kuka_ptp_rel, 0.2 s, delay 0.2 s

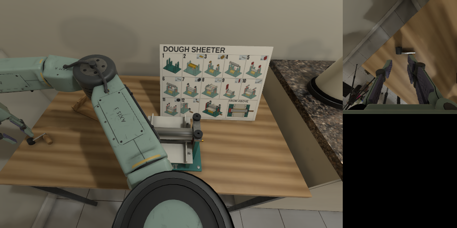R joints -27 100 -88 76 -81 94 54, 479 549 881, 0 0 -100, 75 -66 0, 38. Torso joints 617. Base. Head 2 52. Camera 231 2 1339, 62 2 -79, 3 -100 0

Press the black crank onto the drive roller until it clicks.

PTP_REL {A1 0.02, A2 -0.11, A3 -0.11, A4 0.03, A5 -0.09, A6 -0.14, A7 -0.01}
